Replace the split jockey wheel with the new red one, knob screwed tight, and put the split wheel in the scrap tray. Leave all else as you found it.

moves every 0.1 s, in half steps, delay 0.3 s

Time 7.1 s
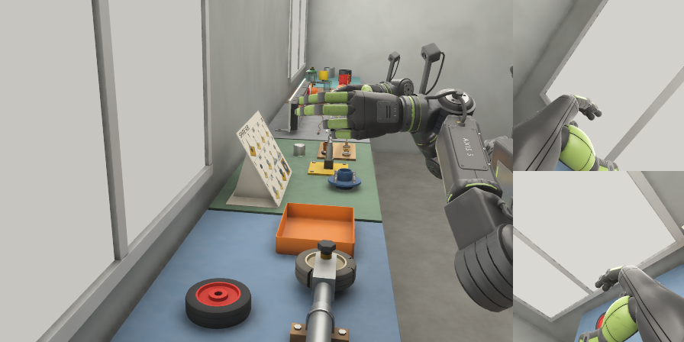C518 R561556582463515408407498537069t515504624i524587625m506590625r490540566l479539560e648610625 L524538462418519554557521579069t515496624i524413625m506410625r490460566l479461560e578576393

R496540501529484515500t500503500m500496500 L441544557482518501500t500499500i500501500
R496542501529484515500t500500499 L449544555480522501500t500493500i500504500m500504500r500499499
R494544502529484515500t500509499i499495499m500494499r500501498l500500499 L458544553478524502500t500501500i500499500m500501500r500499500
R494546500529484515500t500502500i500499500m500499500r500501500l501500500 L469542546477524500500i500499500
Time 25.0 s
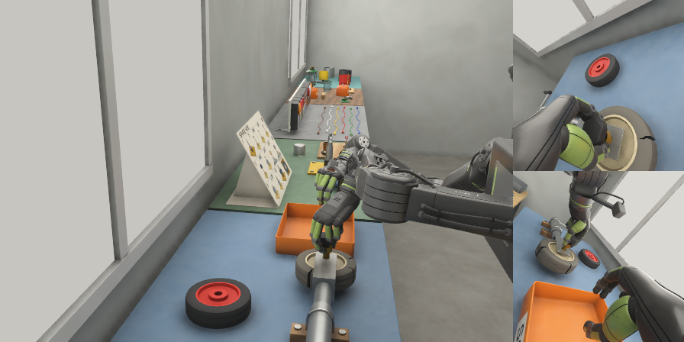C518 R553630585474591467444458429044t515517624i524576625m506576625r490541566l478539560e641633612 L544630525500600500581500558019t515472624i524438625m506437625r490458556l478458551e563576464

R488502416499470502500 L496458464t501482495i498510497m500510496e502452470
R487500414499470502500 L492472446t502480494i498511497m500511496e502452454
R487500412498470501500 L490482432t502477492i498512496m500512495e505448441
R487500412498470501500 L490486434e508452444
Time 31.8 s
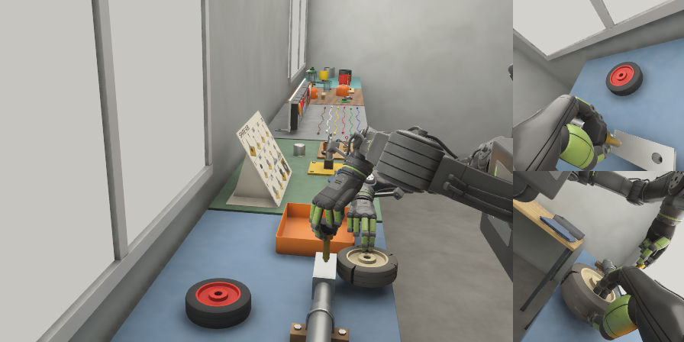C518 R577644545491586450485449415027t516531623i523573625m506573625r490542556l478541551e650618623 L541616508500600500581500558019t515472624i523438625m506437625r490457556l478458551e565556447

R499450550496518499500
R478470572498520501500
R464486589498520501500
R459494594498520501500
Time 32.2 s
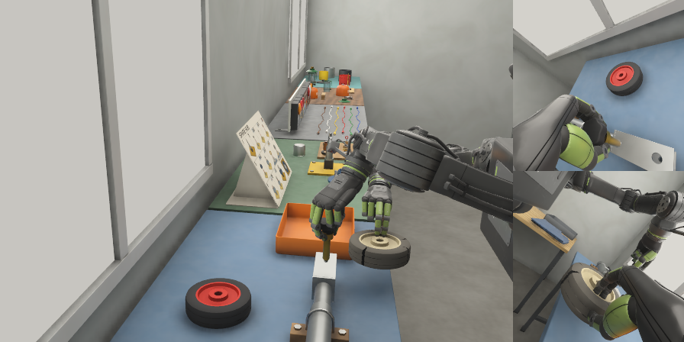C518 R582631552484585450474448419027t516531623i523573625m507573625r490542556l478541551e660603628 L541616508500600500581500558019t515472624i523438625m506437625r490457556l478458551e565556447

R459496594498520501500
R461494592500518500500e498500501
R461494592501518502500e494506500
R461494592501520502500e485518498
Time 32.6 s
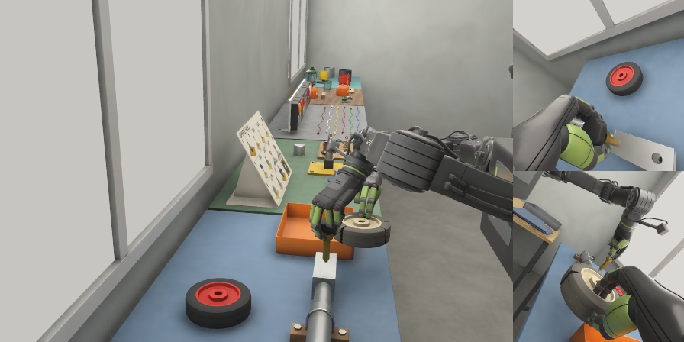C518 R574630570478585453463448423027t516531623i523573625m506573625r490542556l478541551e664597629 L541616508500600500581500558019t515472624i523438625m506437625r490457556l478458551e565556447

R460496590500520500500e482526496
R464502582498518501500e478530496
R471514568499514502500e478532494
R480534543501508502500e481530493
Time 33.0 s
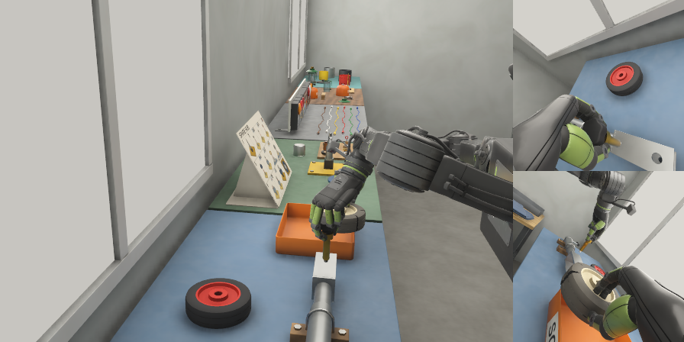C518 R565631591471586458452449429027t516531623i523573625m507573625r490542556l478541551e661600629 L541616508500600500581500558019t515472624i523438625m506437625r490457556l478458551e565556447

R491552519500504500500
R499560504
R502560499
R501546498
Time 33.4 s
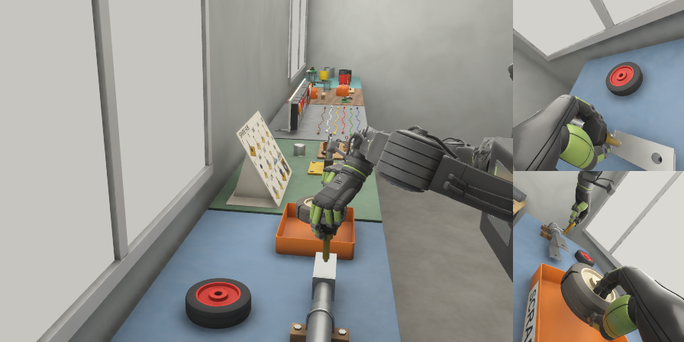C518 R558639604468586460446449433027t516531623i523573625m506573625r490542556l478541551e657606627 L541616508500600500581500558019t515472624i523438625m506437625r490457556l478458551e565556447

R501530498t504538481r500501499l500501500
R503516497499500504500
R503504497
R501496498
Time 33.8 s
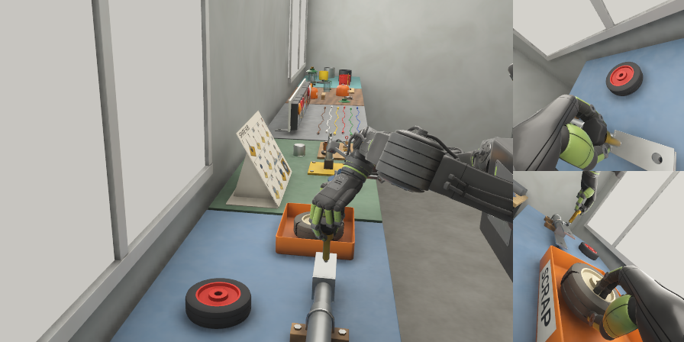C518 R558649605468586460445449434027t516531623i523573625m506573625r490542556l478541551e656612625 L541616508500600500581500558019t515472624i523438625m506437625r490457556l478458551e565556447

hold
hold
hold
R503498497500500500500t502521493i500490498m499489497 L505496488
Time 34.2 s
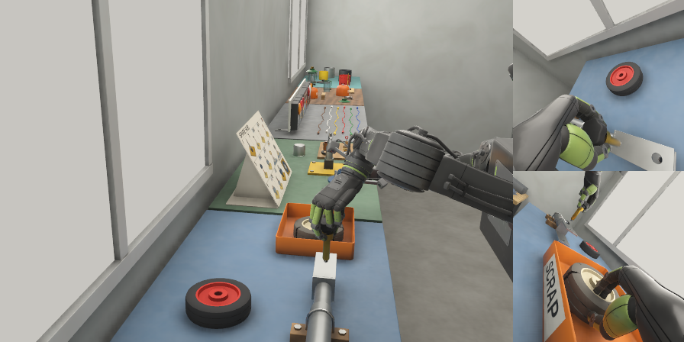C518 R558652605467586460446449433027t515531623i523573625m506573625r490543556l478542551e656613625 L541616508500600500581500558019t515472624i523438625m506437625r490457556l478458551e565556447

Rt500499500i500499500m500499500 L506496476
Rt500498500i500502500m500502500 L509494456500500500500e504490468
R501496498t500496500i500504500m500504500 L512494439e512474453
R501490498t500489500i500506500m500506499r500499502l500499501 L513492426e516472438
R501482498t500487501i500506500m500506500r501497503l501498505 L515492419e516484429
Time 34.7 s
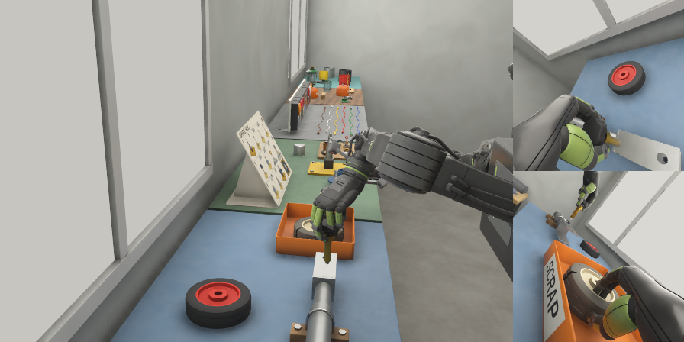C518 R558652604468586461446449433031t515529624i523575625m507575626r490543556l478542551e656613625 L542616503500600500581500558019t515472624i523438625m506437625r490457556l478458551e565555442

R501464496t500490501i500501500m500501500r500498506l501499503 L515494417e515494425
R501448496t500496500i500496500m500496500r500499504l501498505 L515494419
R500434494l500500503 L514492424
R496430486t500501500r500500502 L513494432
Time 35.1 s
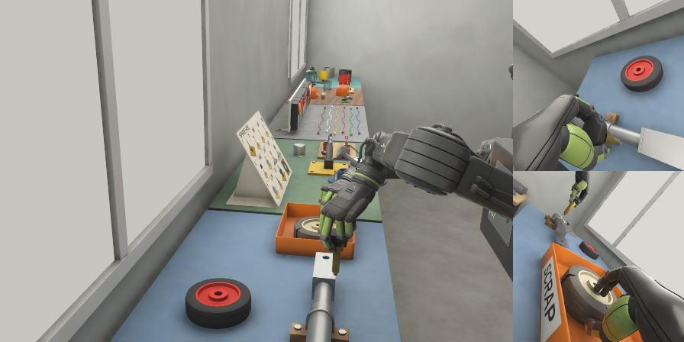C518 R558646604467586460446448433048t515517624i523580625m507581625r490540560l478541554e657612626 L545615485500600501581500558019t515472624i523438625m506437625r490457556l478458551e569551426

R480442466500502500500r500500502l500500502e489482505 L510494452t501478493i498513495
R464464443499504498500r500500502 L507496471
R451482426501504498500r500500502 L503498487
R444494416502506499500r500500502l501500501 L501498496
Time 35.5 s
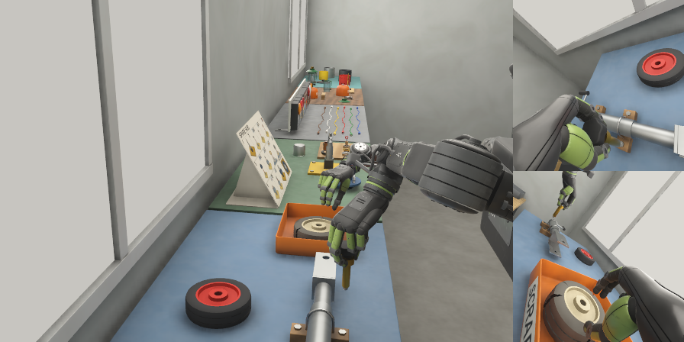C518 R556634601467586461446449434044t515517624i523576625m506577625r490541562l478540557e656606627 L547614473500600500581500558019t514472624i523438625m506437625r490457556l478458551e573552412

R442496410502506499500r500500502
R444496409502504499500r500500502
R444496409502504499500l500499501 L503496497
R445496411502506499500
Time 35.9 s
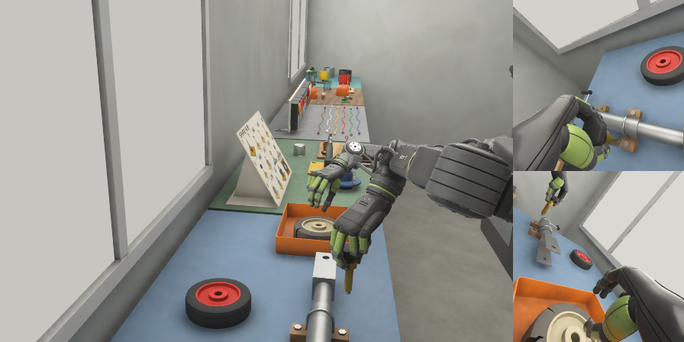C518 R544633584467587463442451435044t515517624i523576625m506577625r490540565l479540559e645611625 L547614471500600500581500558019t514472624i523439625m506437625r490457556l478458551e574552411

R445496411502506499500e429508474
R443496412502506499500
R443496412501504498500
R445496413501504498500
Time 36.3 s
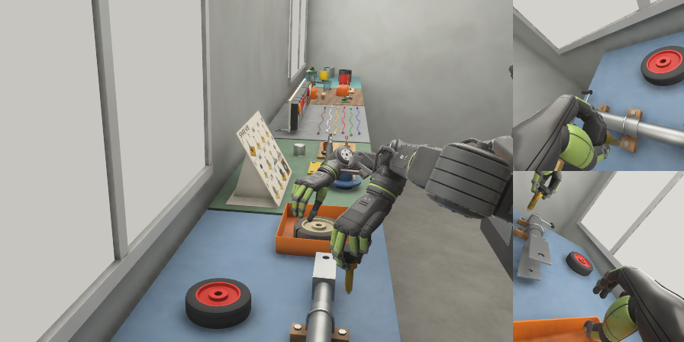C518 R530632562467588466439453436044t515517624i523576625m506577625r490540566l478539560e631615619 L547614471500600500581500558019t514472624i523439625m506437625r490457556l478458551e574552411

R443498412502506499500
R443496412502506499500
R442496410502504499500
R442500410502504499500
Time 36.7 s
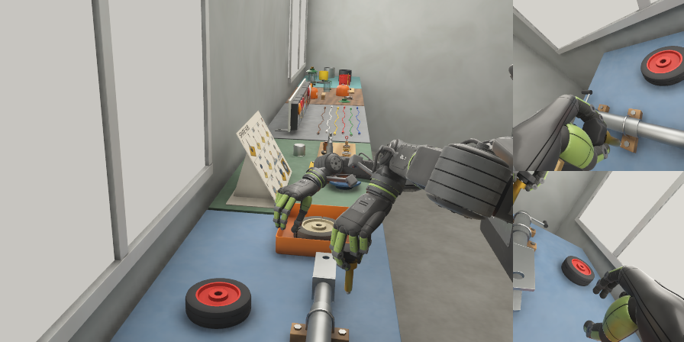C518 R517632543468589468436454438044t515517624i523576625m506577625r490540566l478539560e614617609 L547614471500600500581500558019t514472624i523439625m506437625r490457556l478458551e574552411

R443506412
R444510416499504502500
R447516421 Lt503477492
R453518428497502505500e458496429
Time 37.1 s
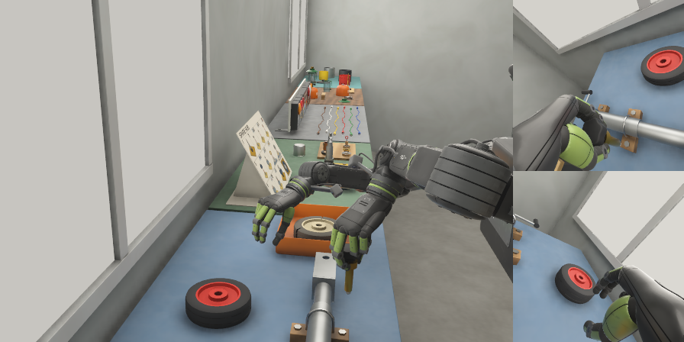C518 R506633526468590469435456439044t515517624i523576625m506577625r490540566l478539560e599616594 L547614471500600500581500558019t514472624i523439625m506437625r490457556l478458551e574552411

R464514445
R478508466499500502500
R492504486
hold
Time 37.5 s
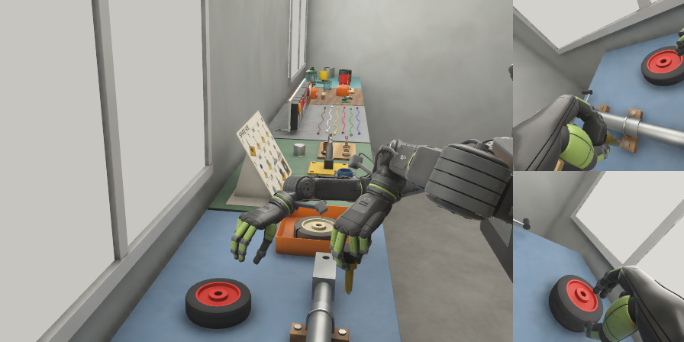C518 R494636509466588468435453440044t515517624i523576625m506577625r490540566l478539560e590616580 L547614471500600500581500558019t514472624i523439625m506437625r490457556l478458551e574552411

hold
R502498501
hold
hold
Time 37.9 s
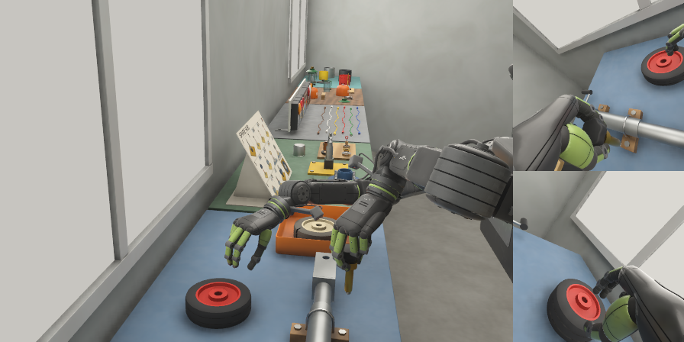C518 R494637508466588468435453440044t515517624i523576625m506577625r490540566l478539560e589616577 L547614471500600500581500558019t514472624i523439625m506437625r490457556l478458551e574552411

R503496503 L502496501
L503496503
hold
hold
hold
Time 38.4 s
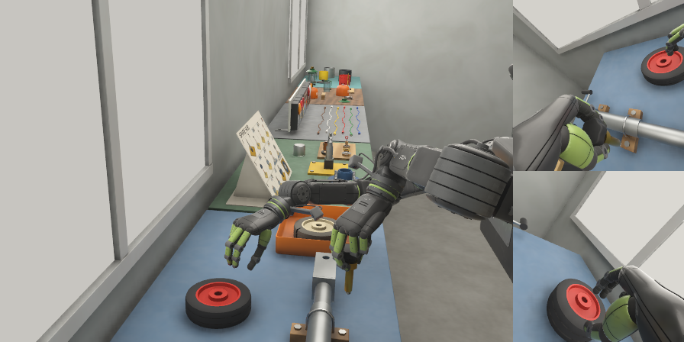C518 R493637508466588468435453440044t515517624i523576625m506577625r490540566l478539560e589616577 L547614471500600500581500558019t514472624i523439625m506437625r490457556l478458551e574552411

R502518501499500502500 Lt504477492i498513495
R500538500497500505500
R500550500495500505500
R500548500495500505500
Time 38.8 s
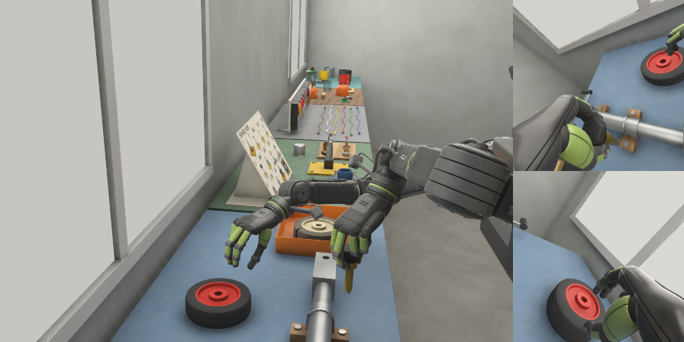C518 R493638508465588468435452440044t515517624i523576625m506577625r490540566l478539560e590617577 L547614471500600500581500558019t514472624i523439625m506437625r490457556l478458551e574552411

R502540499
R502530499
R504522501
R505516503
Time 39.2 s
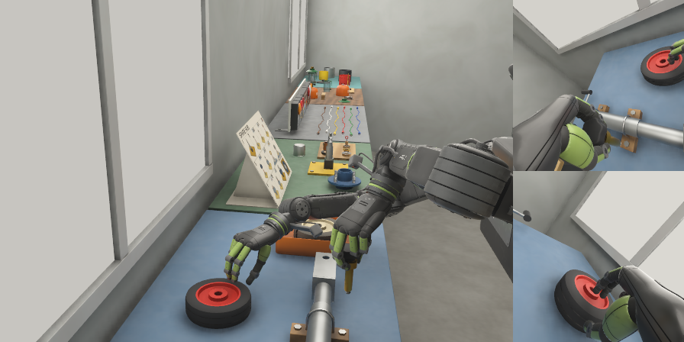C518 R493649508462586466437449442044t515517624i523576625m506577625r490540566l478539560e592623575 L547614471500600500581500558019t515472624i524438625m506438625r490457556l478458551e574552411

R505508505
Rt500505500i501500500
R508502506m499500500
Rt500505500
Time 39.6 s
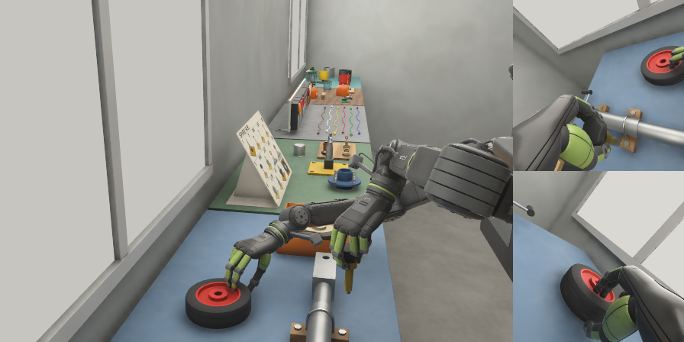C518 R493653508462586465437449442045t515517624i523578625m507578625r490540566l478539560e593625574 L547614471500600500581500558019t515472624i524438625m506438625r490457556l478458551e574552411

R505498505t500504500i500499500
Rt500504500i499499500
Rt500504500
Rt500504500m501500500
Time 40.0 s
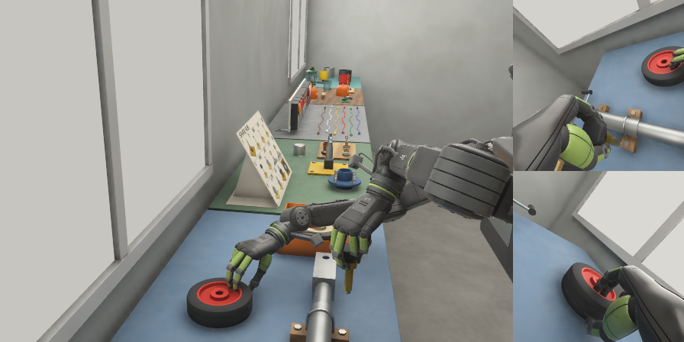C518 R494653509462586466437449442041t515523624i524578626m506579625r490540566l478539560e593625575 L547614471500600500581500558019t515472624i524438625m506438625r490457556l478458551e574552411

Rt500504500i500499500
R504496499
R504494499t500503500
Rt500503500
R502494501t500503500
R502494501t500506498i500496499m500496499
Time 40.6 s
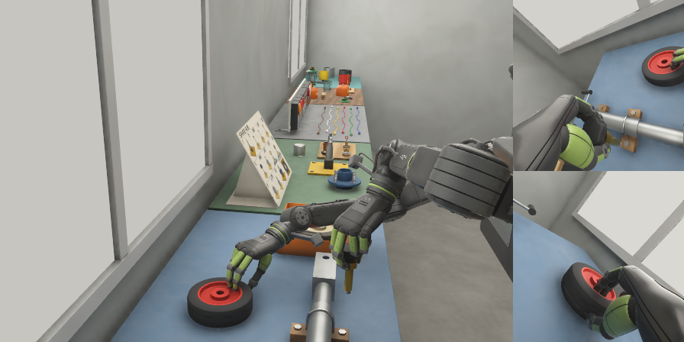C518 R494653509462586466437449442035t515529624i524578626m507579625r490540566l478539560e593625575 L547614471500600500581500558019t515472624i524438625m506438625r490457556l478458551e574552411

R502492499t502522492i499487498m499488497r500500497l501501498
Rt504535482i498479495m499481494
Rt505539479i498478494m499480493r500500497l501501497
R504492501499500502500t505539479i498478494m499479493r500500497l501500497
Rt505538480r500500497
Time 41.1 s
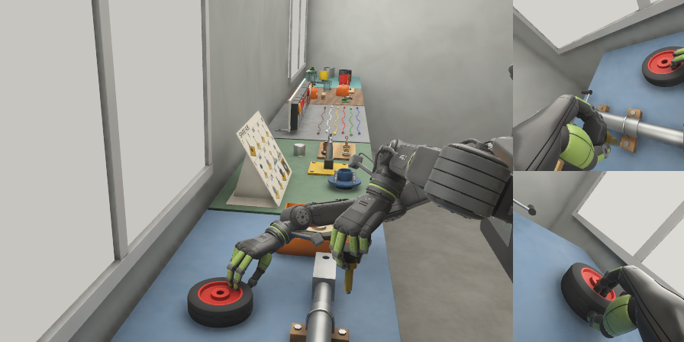C518 R494653509463586466437449441028t515533623i523575625m506576625r490540564l479540558e593625575 L547614471500600500581500558019t515472624i524438625m506438625r490457556l478458551e574552411

Rr500500497l500500498
R502492499r500500497l500500498
R502488499
R504480501r500501497l500501498
R511466503
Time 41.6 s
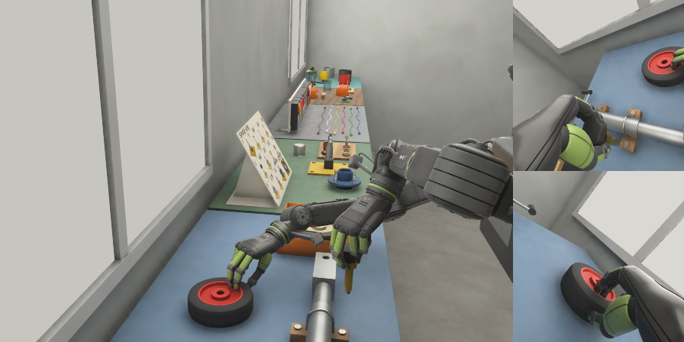C518 R494653509462586466437449441027t515533624i523575625m506576625r490540560l479540555e593625575 L547614471500600500581500558019t515472624i524438625m506438625r490457556l478458551e574552411

R518452505
R525432510r499501499l500501498
R534422511
R539418514e508476544
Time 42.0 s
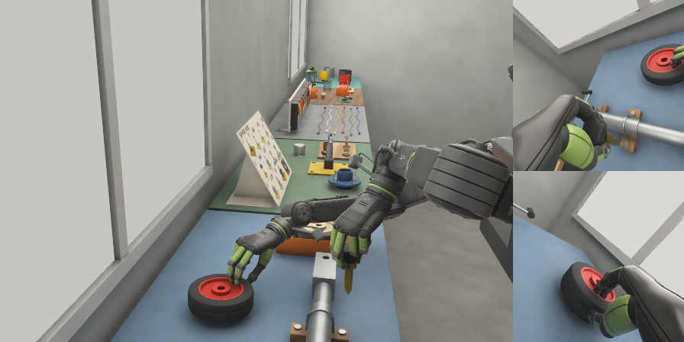C518 R496646510462586466437449441025t515534623i523575625m506575625r490541557l479541553e593623578 L547614471500600500581500558019t515472624i524438625m506438625r490457556l478458551e574552411

R543424520496498501500r500501499e510476545
R547436535497492503500
R553456552499484502500
R560476569498476501500
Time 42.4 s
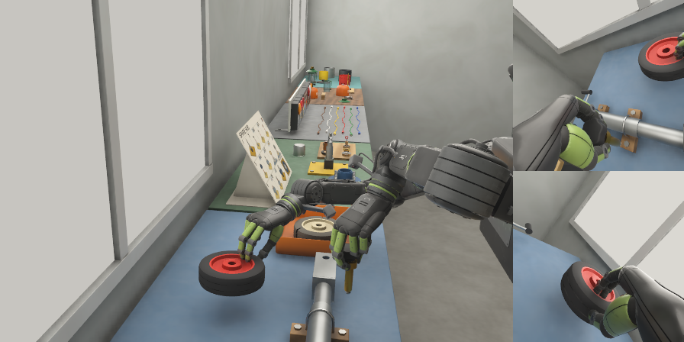C518 R502632512462586466437449441025t515534623i523574625m506575625r490542557l478542551e595618587 L547614471500600500581500558019t515472624i524438625m506438625r490457556l478458551e574552411

R566490582498472501500
R569496587499470502500
R570496589497468503500 L502496501
R567496587496468501500 L500496508
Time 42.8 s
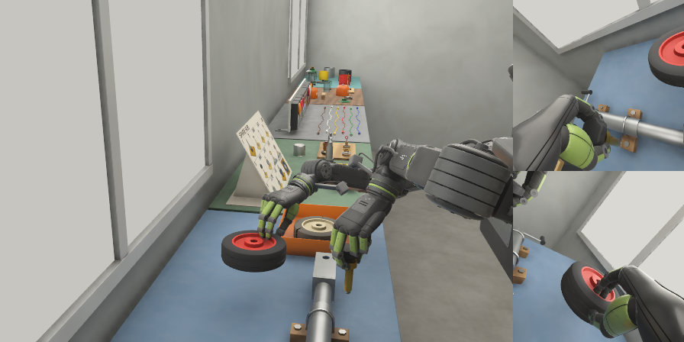C518 R515626526468586460447449433025t515534623i523574625m506575625r490542556l478542551e604617600 L547614471500600500581500558019t515472624i524438625m506438625r490457556l478458551e574552411

R565498588498468501500 L499498519
R567498586498468501500 L496500538
R567498586496468501500 L493500558e480492563
R568498581496470501500 L490500571t502477492e479492576
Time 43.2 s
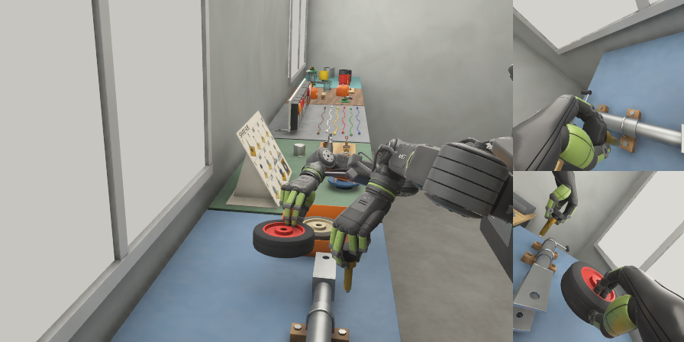C518 R529626545478586454464449422025t515534623i523574625m506575625r490542556l478542551e615618609 L547614473500600500581500558019t515472624i524438625m506438625r490457556l478458551e573552413

R571496570496474501500 L490502577e480498580
R578496535498480501500 L490502577e483506581
R584496496498486501500 L489500575e488506580
R590498463498492499500e566498528 L490500569
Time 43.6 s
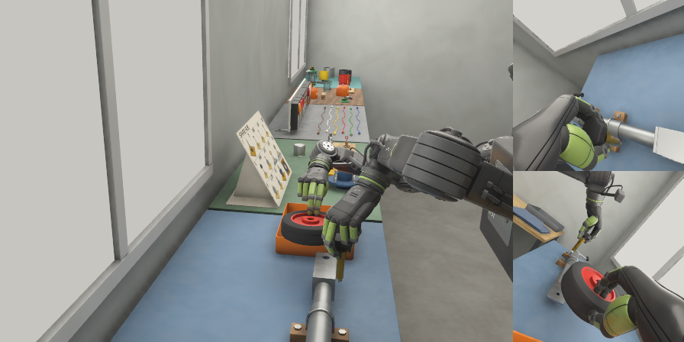C518 R544626562487585450481448417025t515534623i523574625m506575625r490542556l478542551e623616615 L544615488500600500581500558019t515472624i524438625m506438625r490457556l478458551e569551429

R591496446e569492527 L492500560
R593496439e571490524 L493498543
R591496440e566484521 L497498526
R584502444 L500498508
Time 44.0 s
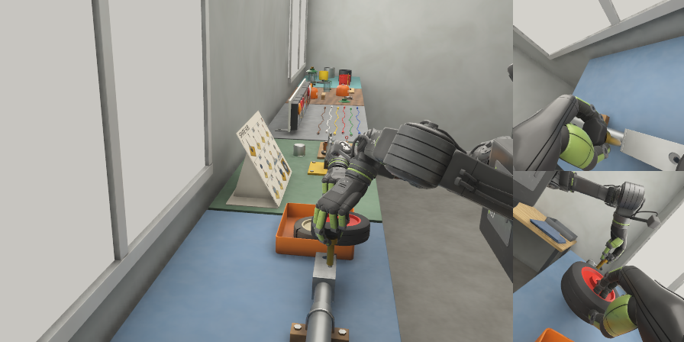C518 R563627557491586449486449415025t515534623i523574625m506575625r490542556l478542551e637615621 L542616504500600500581500558019t515472624i524438625m506438625r490457556l478458551e567552444

R571510450
R546528465
R520546482
R500558494t505536481r500501500
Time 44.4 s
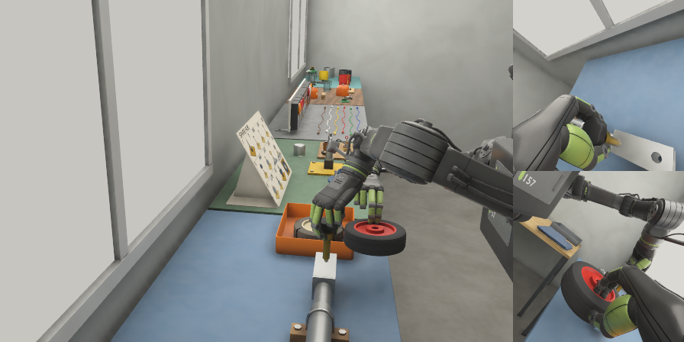C518 R581628545491586449486448416025t515534623i523574625m506575625r490542556l478542551e650611625 L541616508500600500581500558019t515472624i524438625m506438625r490457556l478458551e567553448

R489560499
R484548500
R480532501
R482514501
